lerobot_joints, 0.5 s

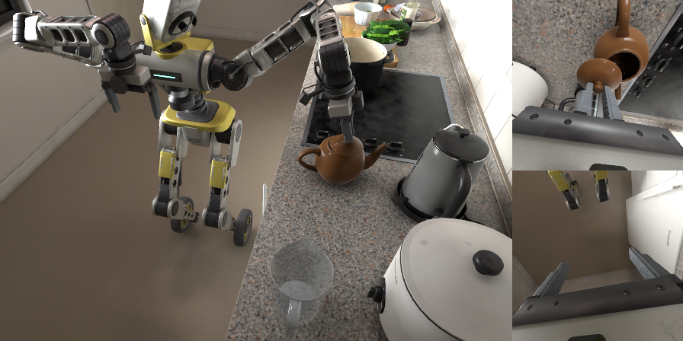R joints 128 8 -88 87 -53 98 -98, 339 34 216, 0 0 -100, 0 100 0, 110. L joints 24 131 -23 97 -72 88 -102, 274 587 191, 1 33 -94, -100 4 0, 18. Torso joints 336. Camera 966 528 721, -68 -18 -71, -25 97 -1
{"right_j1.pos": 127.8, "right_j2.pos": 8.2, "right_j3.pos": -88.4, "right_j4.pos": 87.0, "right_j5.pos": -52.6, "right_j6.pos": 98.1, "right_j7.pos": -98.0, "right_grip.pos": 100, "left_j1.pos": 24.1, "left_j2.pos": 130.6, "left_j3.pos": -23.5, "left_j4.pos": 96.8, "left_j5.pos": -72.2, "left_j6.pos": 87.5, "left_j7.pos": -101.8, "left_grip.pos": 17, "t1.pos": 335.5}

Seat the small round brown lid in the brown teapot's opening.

{"right_j1.pos": 127.8, "right_j2.pos": 8.2, "right_j3.pos": -88.4, "right_j4.pos": 87.0, "right_j5.pos": -52.6, "right_j6.pos": 98.1, "right_j7.pos": -98.0, "right_grip.pos": 100, "left_j1.pos": 31.2, "left_j2.pos": 132.6, "left_j3.pos": -29.4, "left_j4.pos": 101.7, "left_j5.pos": -72.6, "left_j6.pos": 87.1, "left_j7.pos": -102.2, "left_grip.pos": 0, "t1.pos": 335.6}
